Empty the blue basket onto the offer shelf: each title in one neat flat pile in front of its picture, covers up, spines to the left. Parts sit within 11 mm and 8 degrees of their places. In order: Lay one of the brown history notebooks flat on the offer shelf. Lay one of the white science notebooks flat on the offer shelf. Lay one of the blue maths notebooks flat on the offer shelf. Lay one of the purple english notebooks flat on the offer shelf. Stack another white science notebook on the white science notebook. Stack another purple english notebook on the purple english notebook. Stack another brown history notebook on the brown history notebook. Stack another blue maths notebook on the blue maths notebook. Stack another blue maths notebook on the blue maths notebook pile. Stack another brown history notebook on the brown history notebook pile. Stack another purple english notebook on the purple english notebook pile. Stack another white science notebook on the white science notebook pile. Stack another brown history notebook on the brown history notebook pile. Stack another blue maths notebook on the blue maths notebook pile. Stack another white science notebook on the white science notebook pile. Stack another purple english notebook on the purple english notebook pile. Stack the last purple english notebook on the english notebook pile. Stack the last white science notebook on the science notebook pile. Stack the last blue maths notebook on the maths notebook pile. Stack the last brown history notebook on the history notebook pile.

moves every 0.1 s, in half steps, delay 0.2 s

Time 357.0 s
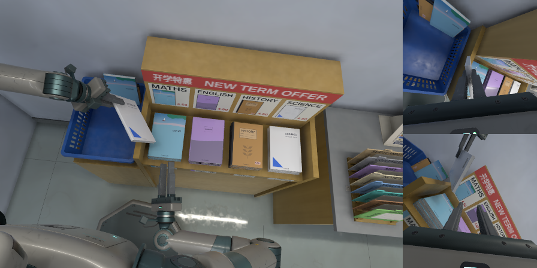C570 R487737303498495600564423497040e569720222 L450725357551583522577445531012e334644337

R470482499512494518500 L617478467520550480500
R480488500508496512500 L581484476514534486500
R488492500504498506500 L542490487508518492500
L516494492
hold
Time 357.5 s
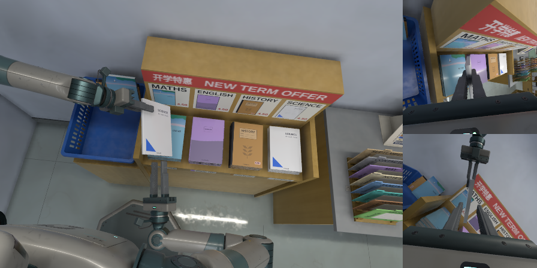C570 R481733303496486599574433494040e565724224 L474722350567573514574434494012e348647343

hold
hold
R500498498
hold
R500498496
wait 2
